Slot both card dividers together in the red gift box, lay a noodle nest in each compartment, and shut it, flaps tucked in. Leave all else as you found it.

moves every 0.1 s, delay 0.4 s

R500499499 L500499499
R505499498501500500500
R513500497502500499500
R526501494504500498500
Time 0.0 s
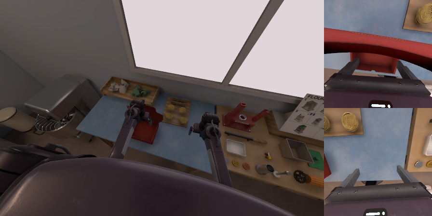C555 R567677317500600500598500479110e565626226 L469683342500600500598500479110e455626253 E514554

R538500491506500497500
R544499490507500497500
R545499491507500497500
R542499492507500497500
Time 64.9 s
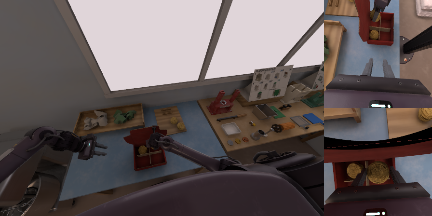C550 R493696325493595530597500523067e576624268 L425663299549587511522500402028e385583221 E484550

R500525501
R500527499
R501523499
R501516499500500500504
R501508499
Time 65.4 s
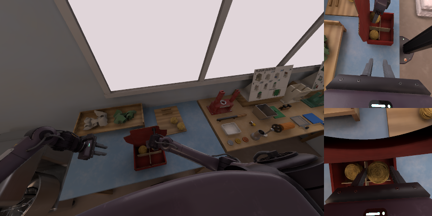C550 R493700325493595531597500522067e575624270 L425663299549587511521500402028e385583221 E484550

hold
hold
hold
hold
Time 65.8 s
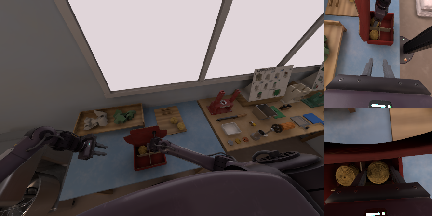C550 R493710325493595530597500522067e572624271 L425663299549587511522500402028e385582221 E484550

hold
R501490499
R501480499
R501473499
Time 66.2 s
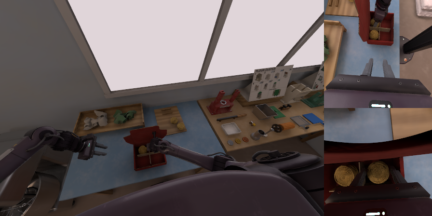C550 R492711325493595530597500522071e572624271 L425663299549587511522500402028e385582221 E484550

R504470500500500500504
R517473501
R531479500500500500503
R544488501e530494485
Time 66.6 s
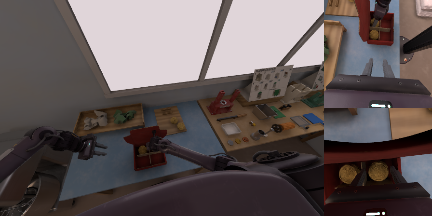C550 R492705325493595530597500522071e573624271 L425663299549587511521500402028e385582221 E484550

R551496502
R552500503
R550500504500500500504
R550500508
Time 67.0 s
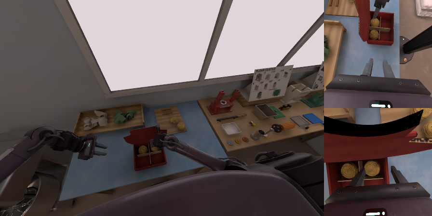C550 R502694325493595530597500523075e581623266 L425663299549587511521500402028e385582221 E484550

R548500513500500500507
R543502521e511494501
R538504529
R530504537
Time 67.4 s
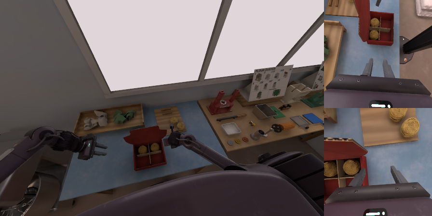C550 R523694328493595530597500523074e594619258 L425663299549587511521500402028e385583221 E484550

R523505542500500500503
R514504546
R507503547
R503503545
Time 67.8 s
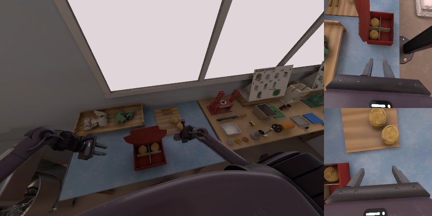C550 R541695339493595530597500523081e600616258 L424663299549587511521500402028e384583221 E484550

R501504540
R501502528
R501501516501500499505
R502500506
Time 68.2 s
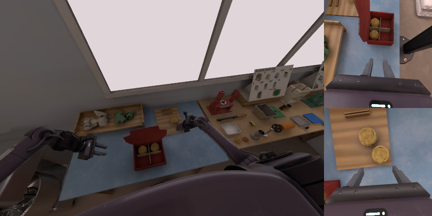C550 R546698360493595530597500523084e593617270 L425663299549587511522500402028e385583221 E484550

R501499501500501500500
R501499499
R500499499500500500505
R500499500500500500497
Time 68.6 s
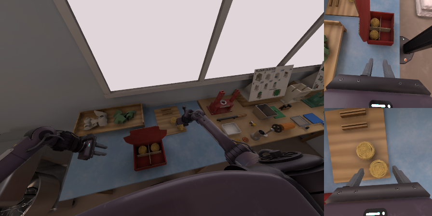C550 R546699371493595531597500523084e586616280 L425663299549587511521500402028e385582220 E484550

hold
R501499499
hold
hold
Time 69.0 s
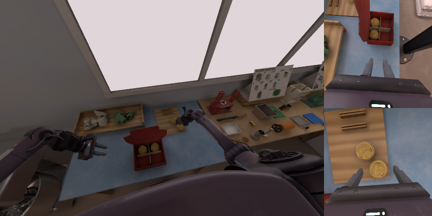C550 R546699371493595530597500522089e586616281 L425663299549587511522500402028e385582220 E484550

hold
R501509499
R501519499
R500521499500499501500
R499517499501499501480
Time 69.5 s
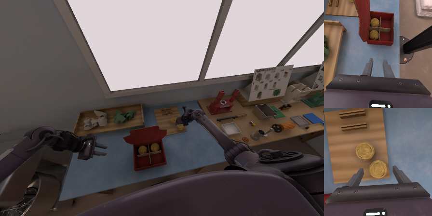C550 R546699371493595530598500522086e586616281 L425663299549587511521500402028e385582220 E484550

R501511498
R501506498
hold
hold
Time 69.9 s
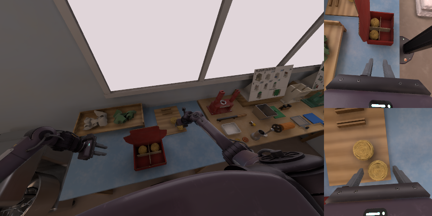C550 R546706372493595530597500523086e584616282 L425663299549587511522500402028e385582220 E484550

hold
R501499499500500500497
hold
R501498499500500500496
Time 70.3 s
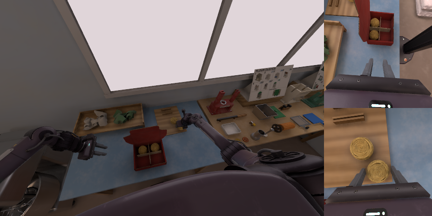C550 R546709371492595531597500523067e583617282 L425663299549587511521500402028e385582220 E484550

R500492499500500500509
R500484499500500500490
R501477498
R502472495
R501472484
R501477469500500500509
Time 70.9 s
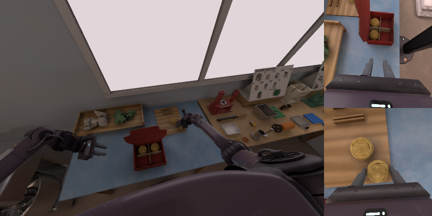C550 R546708371493595531597500523066e583617282 L425663299549587511521500402028e385582220 E484550

R502487457500500500490e521501470
R502496449e522498467
R502499448499500500514e521496466
R500499450500500500497
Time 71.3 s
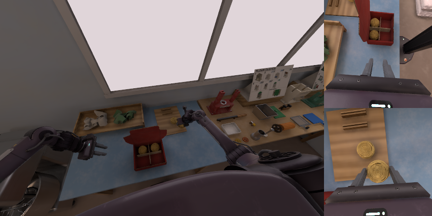C550 R546697368493595531597500523066e588617277 L425663299549587511521500402028e385582220 E484550

R496500450500500500500
R491500449
R484500452
R475501455500500500503
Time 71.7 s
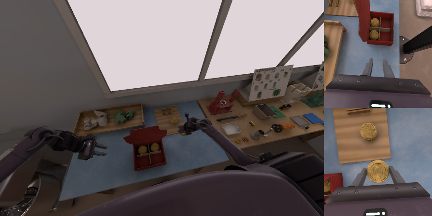C550 R547693348493595530597500523066e599616262 L425663299549587511521500402028e384582221 E484550

R467501462500500500490
R460500469500500500490
R454501478500500500490
R452502484
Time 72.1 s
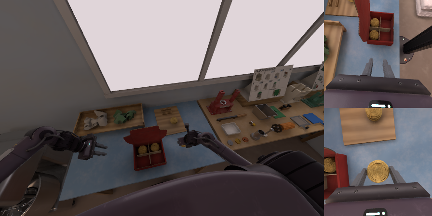C550 R543693326493595530597500523066e607612250 L424663299549587511521500402028e384583221 E484550

R451501488500500500510e474515524
R450501490e470515525
R450501489e466515522
R450502487e464513520
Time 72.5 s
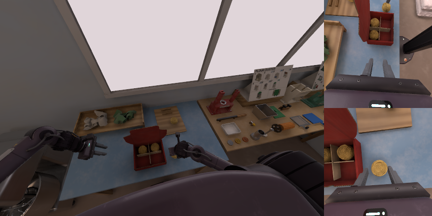C550 R526694312493595530597500523056e604614251 L424663299549587511521500402028e385583221 E484550

R451502488
R453500490
R455499490
R459500491
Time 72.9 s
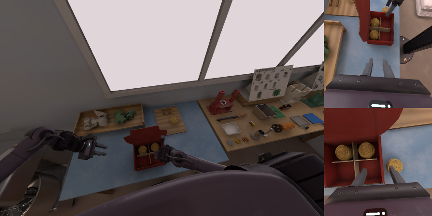C550 R504695307493595530597500522066e591620261 L425663299549587511521500402028e385583221 E484550

R471500493
R483499495
R493499497
hold
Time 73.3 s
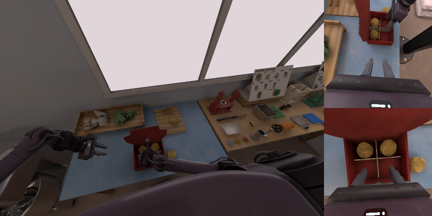C550 R483695302494595531597499522066e574624268 L425663299549587511522500402028e385583221 E484550

hold
hold
hold
R510499501500494501504
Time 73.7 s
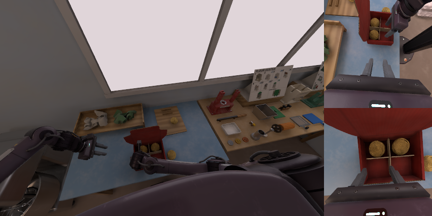C550 R474695300494595530597499523066e566625269 L425663299549587511522500402028e385583221 E484550

R520499503500489501500
R528499505500485500500
R531499506500483500506
R531499506500482500500
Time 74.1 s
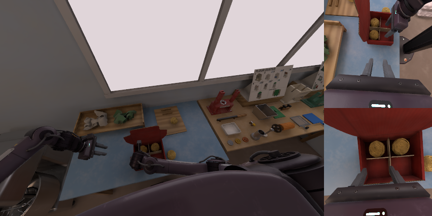C550 R474695300493595530597500523066e565625269 L425663299549587511521500402028e385583221 E484550

R530499506500482500503e528494492
R530499506500482500500
R531500506500483500500
R531501506500483500500
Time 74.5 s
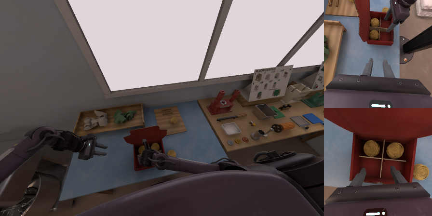C550 R484695302486595528590500543072e578624266 L425663299549587511521500402028e385583221 E484550

R531501506500482500504
R530501506500482500500
R528502505500482500500
R527503505500482500500
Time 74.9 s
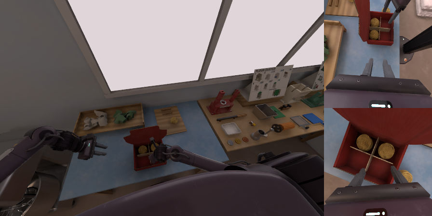C550 R497695305479595523575500566075e591620262 L425663299549587511521500402028e385583221 E484550

R526505505500483500504
R524506505499483500500
R522506504499483500500
R518505503500486500500
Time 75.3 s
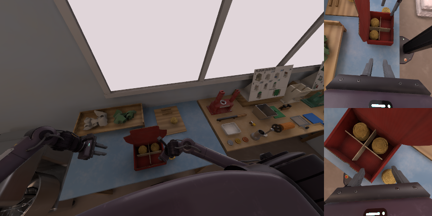C550 R510695308474595517554500584079e600615263 L425663299549587511521500402028e385583221 E484550

R512504502500490500500
R506502500500495500500
hold
hold
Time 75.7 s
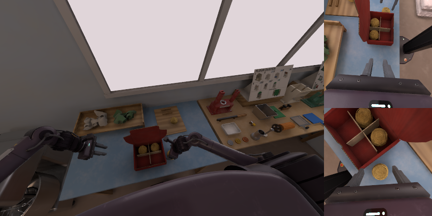C550 R520698311470595508530501596083e605610267 L425663299549587511522500402028e385583221 E484550

hold
hold
R500507498500499500500
R499515498500498500500
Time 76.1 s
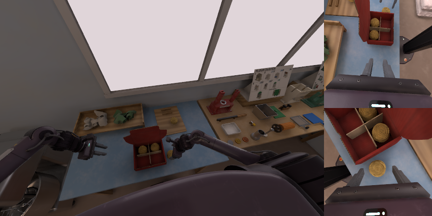C550 R523699312469595506520501598083e607609269 L425663299549587511522500402028e385582221 E484550

R498521498501498500500
R498522498501498500500
R500518498500498500500
R500513499500498500497
R501509499
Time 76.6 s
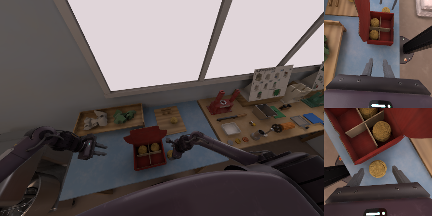C550 R523702311469595505519501598083e605610269 L424663299549587511522500402028e385582221 E484550

R501505498
hold
R500500499
R500500500500500500497
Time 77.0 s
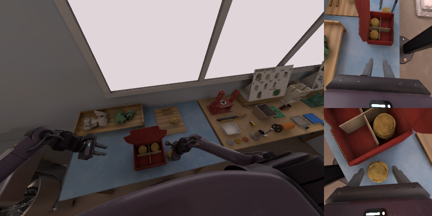C550 R522711311469595505516500599083e602612269 L425663299549587511522500402028e385583221 E484550

hold
R501499500500500500497
hold
R501499499501500500497
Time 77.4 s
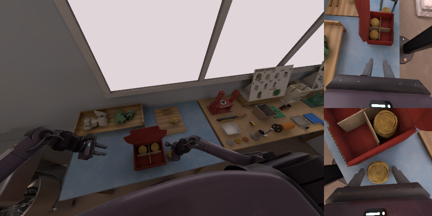C550 R522712311469595505516500599080e602613269 L425663299549587511521500402028e385583221 E484550

hold
R501500499500500500497
hold
R500499500500500500497
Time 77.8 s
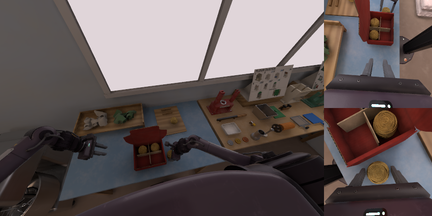C550 R522712311470595505516500599074e601613269 L425663299549587511522500402028e385582221 E484550

hold
R501500499500500500497
hold
R501498499
